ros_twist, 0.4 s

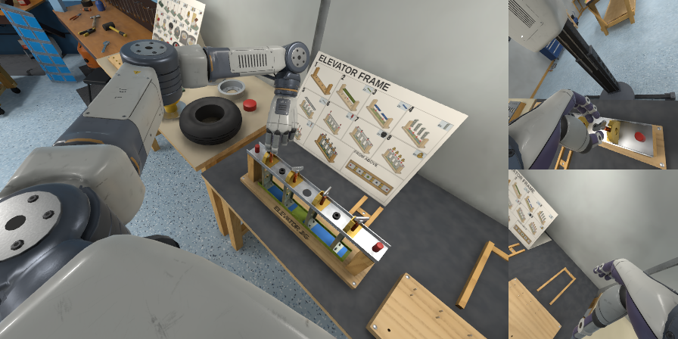R 392 -471 556, 0 0 -100, 100 0 0, 96, tips 15 -12 123, 21 106 124, 4 106 125, -13 107 122, -28 104 102. L 522 250 240, 0 1 -100, 92 39 0, 22, tips 15 -28 124, 23 -65 125, 6 -65 125, -10 -40 65, -21 -39 59. Base. Camera 113 41 702, 51 34 -79, 56 -83 0

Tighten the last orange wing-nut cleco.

right_twist: {linear: {x: 0.000, y: 0.000, z: 0.000}, angular: {x: 0.00, y: 0.00, z: 0.00}}
right_gripper: {position: 0.096}
right_thumb: {thumb_x: 0.000, thumb_y: 0.000, thumb_z: 0.000}
right_index: {index_x: 0.000, index_y: 0.000, index_z: 0.000}
right_middle: {middle_x: 0.000, middle_y: 0.000, middle_z: 0.000}
right_ring: {ring_x: 0.000, ring_y: 0.000, ring_z: 0.000}
right_little: {little_x: 0.000, little_y: 0.000, little_z: 0.000}
left_twist: {linear: {x: 0.001, y: 0.001, z: 0.005}, angular: {x: 0.00, y: 0.01, z: 2.07}}
left_gripper: {position: 0.021}
left_thumb: {thumb_x: 0.000, thumb_y: 0.000, thumb_z: 0.000}
left_index: {index_x: 0.000, index_y: 0.000, index_z: 0.000}
left_middle: {middle_x: 0.000, middle_y: 0.000, middle_z: 0.000}
left_ring: {ring_x: 0.000, ring_y: 0.000, ring_z: 0.000}
left_little: {little_x: 0.000, little_y: 0.000, little_z: 0.000}
cmd_vel: {linear: {x: 0.000, y: 0.000}, angular: {z: 0.000}}
